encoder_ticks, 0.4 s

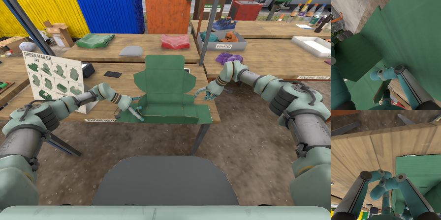R joints 79 34 -89 55 -104 81 34, 651 -253 833, 11 28 -95, -79 61 8, 46, tips 0 7 134, -18 -10 95, -57 33 148. L joints 68 38 -89 65 -68 68 74, 570 147 805, -2 -74 -67, 2 67 -74, 142, tips 0 -27 116, 94 -53 130, -93 -49 134. Torso joints 349. Base. Head 0 50. Camera 104 1 1379, 64 0 -77, 0 -100 0
2945,2431,1031,2677,862,2965,2435,46,0,7,134,-18,-10,95,-57,33,148,2822,2483,1041,2784,1275,2822,2894,142,0,-27,116,94,-53,130,-93,-49,134,349,0,0,2048,2049,2616

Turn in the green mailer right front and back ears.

2943,2533,1029,2995,775,2928,2722,52,0,6,135,-18,-10,95,-65,38,148,2817,2477,1040,2772,1276,2827,2882,140,0,-24,118,93,-55,130,-92,-52,133,349,0,0,2048,2049,2616
